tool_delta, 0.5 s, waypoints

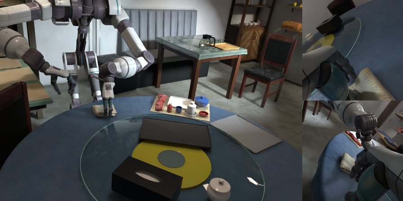R -441 644 1382, 14 99 5, 94 -15 31, 36, tips 21 30 153, 30 86 154, 6 86 154. L -198 754 1384, 2 100 -5, -28 5 96, 30, tips 21 -33 153, 30 -83 154, 6 -83 155. Base. Camera 794, 4 43 90, 100 -9 0

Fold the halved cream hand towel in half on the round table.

R500500500500500500501t500500500i500500500m500500500 L499498498500500499522t500511500i500490500m500489500 B500500500
